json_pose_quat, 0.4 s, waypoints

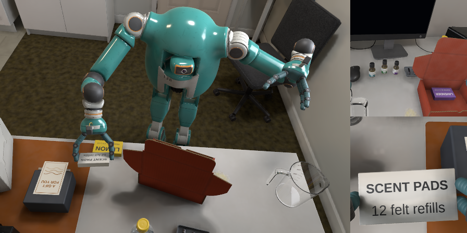R 642 -227 140, 61 15 -78, 26 -97 1, 105, tips 0 -62 146, 12 60 147, -12 60 147. L 390 397 395, 92 -28 -29, -25 -96 12, 126, tips 0 75 145, 12 -74 147, -12 -74 147. Base. Camera 1105 50 991, -65 -2 -76, -17 98 12
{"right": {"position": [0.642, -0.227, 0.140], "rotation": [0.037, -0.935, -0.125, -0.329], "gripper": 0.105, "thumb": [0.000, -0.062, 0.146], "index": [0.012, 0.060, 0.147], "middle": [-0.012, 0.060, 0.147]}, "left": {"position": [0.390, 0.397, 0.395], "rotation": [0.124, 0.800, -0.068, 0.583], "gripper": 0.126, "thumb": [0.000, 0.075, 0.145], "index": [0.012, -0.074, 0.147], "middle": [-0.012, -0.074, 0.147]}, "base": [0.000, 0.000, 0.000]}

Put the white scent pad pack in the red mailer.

{"right": {"gripper": 0.090, "thumb": [0.000, -0.055, 0.147], "index": [0.012, 0.053, 0.148], "middle": [-0.012, 0.054, 0.148]}, "left": {"position": [0.390, 0.398, 0.394], "rotation": [0.124, 0.800, -0.069, 0.583]}, "base": [-0.018, 0.056, -0.100]}
